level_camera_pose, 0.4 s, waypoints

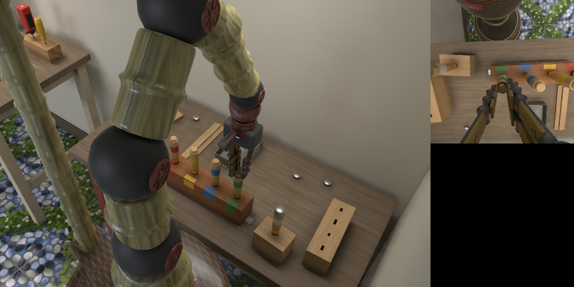R 76 863 734, -1 100 -1, -82 0 58, 18. Camera 1871, 1 72 70, 100 -1 0
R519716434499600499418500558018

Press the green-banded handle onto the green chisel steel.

R519716434499600499418500558031
